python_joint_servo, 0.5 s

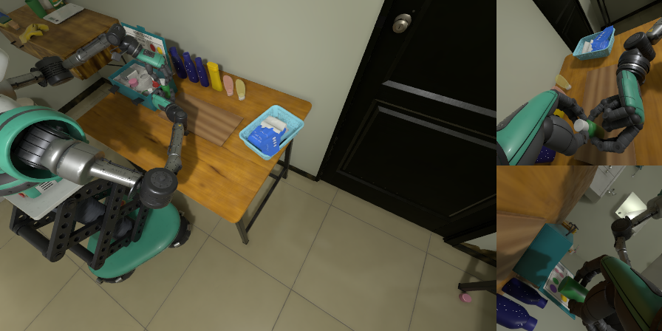R joints 30 62 -40 107 -16 32 -19, 545 -131 855, 89 46 0, -46 89 0, 27, tips 15 26 124, 24 68 125, 6 68 125, -10 43 56, -22 42 51. L joints 81 7 -59 79 64 -75 -1, 553 -128 900, -4 -1 -100, -47 88 1, 14, tips 15 -31 124, 24 -60 125, 6 -60 124, -10 -40 58, -21 -40 53. Torso joints 172. Base. Camera 31 -874 1528, 42 30 -86, 47 -88 -7
right.servo_j([0.517, 1.081, -0.693, 1.868, -0.280, 0.560, -0.323])
right.gripper.move(0.027)
right.move_thumb(0.015, 0.026, 0.124)
right.move_index(0.024, 0.068, 0.125)
right.move_middle(0.006, 0.068, 0.125)
right.move_ring(-0.010, 0.043, 0.056)
right.move_little(-0.022, 0.042, 0.051)
left.servo_j([1.410, 0.119, -1.022, 1.378, 1.123, -1.312, -0.009])
left.gripper.move(0.014)
left.move_thumb(0.015, -0.031, 0.124)
left.move_index(0.024, -0.060, 0.125)
left.move_middle(0.006, -0.060, 0.124)
left.move_ring(-0.010, -0.040, 0.058)
left.move_little(-0.021, -0.040, 0.053)
torso.move(0.172)
base.move(0.000, 0.000, 0.000)

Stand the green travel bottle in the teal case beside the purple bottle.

right.servo_j([0.519, 1.081, -0.694, 1.869, -0.282, 0.559, -0.323])
right.gripper.move(0.032)
right.move_thumb(0.015, 0.023, 0.124)
right.move_index(0.024, 0.070, 0.125)
right.move_middle(0.006, 0.069, 0.125)
right.move_ring(-0.011, 0.042, 0.056)
right.move_little(-0.022, 0.041, 0.051)
left.servo_j([1.411, 0.118, -1.022, 1.377, 1.124, -1.312, -0.010])
left.gripper.move(0.000)
left.move_thumb(0.017, -0.047, 0.119)
left.move_index(0.022, -0.052, 0.122)
left.move_middle(0.006, -0.053, 0.121)
left.move_ring(-0.010, -0.042, 0.056)
left.move_little(-0.021, -0.041, 0.052)
